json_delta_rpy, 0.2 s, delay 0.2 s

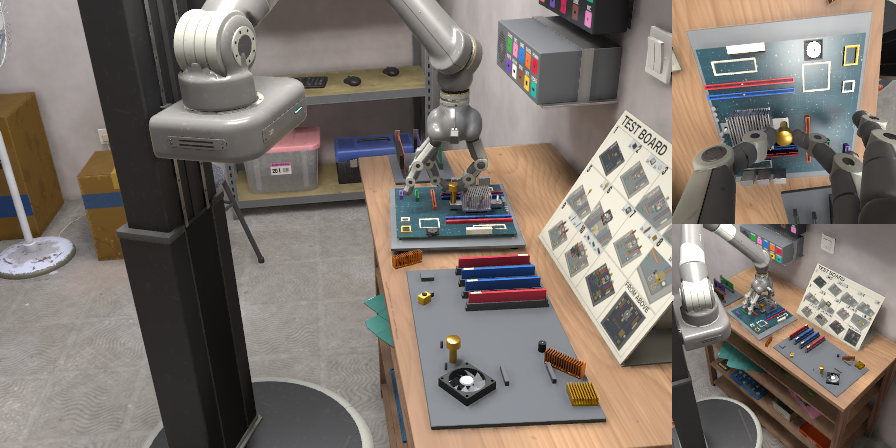R 435 273 92, 0 0 -100, -99 -15 0, 16, tips 0 -21 175, 30 95 176, 0 19 177, -30 95 176. Base. Camera 713 -1104 717, -33 83 -46, 94 34 -7

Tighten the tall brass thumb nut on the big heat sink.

{"arm": {"position": {"x": 0.1, "y": 0.0, "z": 0.8}, "rotation": {"roll": 0.0, "pitch": 0.0, "yaw": 1.8}, "grip": 0.01, "thumb": {"thumb_x": 0.0, "thumb_y": -14.7, "thumb_z": 7.1}, "middle": {"middle_x": 0.0, "middle_y": 22.4, "middle_z": 13.2}}}
